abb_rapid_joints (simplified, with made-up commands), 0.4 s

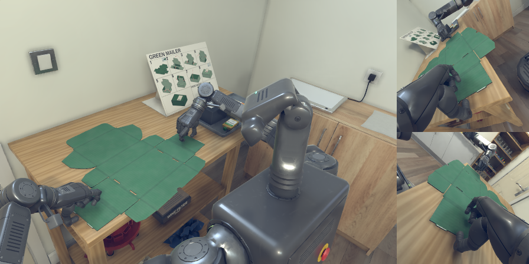R joints 83 34 -57 59 113 -95 -78, 574 -187 867, -4 17 -98, -23 96 18, 29, tips 16 16 107, 16 77 107, 6 43 75, -10 40 67, -21 39 59. L joints 74 74 -61 100 123 -68 -59, 462 292 867, 4 -17 -98, -22 96 -17, 29, tips 16 -16 107, 16 -78 108, 6 -44 74, -10 -40 66, -21 -39 60. Torso joints 182. Base. Camera -96 422 1531, 58 -59 -56, -66 -75 9
T_ROB_R: MoveAbsJ [83.2,34.1,-57.1,58.7,112.9,-94.7,-78.0], v10, fine, tool0;
T_ROB_R: g_MoveTo 29.5;
T_ROB_R: Set_thumb [15.9,16.0,106.8];
T_ROB_R: Set_index [16.1,77.5,107.5];
T_ROB_R: Set_middle [6.2,43.5,74.8];
T_ROB_R: Set_ring [-10.0,40.3,66.6];
T_ROB_R: Set_little [-21.3,38.6,59.5];
T_ROB_L: MoveAbsJ [73.9,73.7,-61.0,99.8,122.8,-67.8,-58.9], v10, fine, tool0;
T_ROB_L: g_MoveTo 29.2;
T_ROB_L: Set_thumb [15.6,-16.4,107.1];
T_ROB_L: Set_index [16.0,-77.6,107.7];
T_ROB_L: Set_middle [6.1,-43.6,74.3];
T_ROB_L: Set_ring [-9.6,-40.5,66.1];
T_ROB_L: Set_little [-21.5,-39.4,59.9];
Set_torso [182.1];
Set_base [0.0,0.0,0.0];

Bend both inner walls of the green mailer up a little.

T_ROB_R: MoveAbsJ [83.0,33.9,-57.0,58.4,112.7,-94.7,-78.2], v10, fine, tool0;
T_ROB_R: g_MoveTo 29.6;
T_ROB_R: Set_thumb [15.9,15.8,106.7];
T_ROB_R: Set_index [16.0,77.7,107.4];
T_ROB_R: Set_middle [6.2,43.5,75.0];
T_ROB_R: Set_ring [-10.0,40.4,66.7];
T_ROB_R: Set_little [-21.1,38.5,59.4];
T_ROB_L: MoveAbsJ [73.6,73.4,-61.0,99.5,122.6,-67.7,-59.1], v10, fine, tool0;
T_ROB_L: g_MoveTo 29.3;
T_ROB_L: Set_thumb [15.5,-16.4,106.4];
T_ROB_L: Set_index [16.0,-77.7,107.4];
T_ROB_L: Set_middle [6.2,-43.6,74.4];
T_ROB_L: Set_ring [-9.6,-40.5,66.2];
T_ROB_L: Set_little [-21.1,-39.1,59.4];
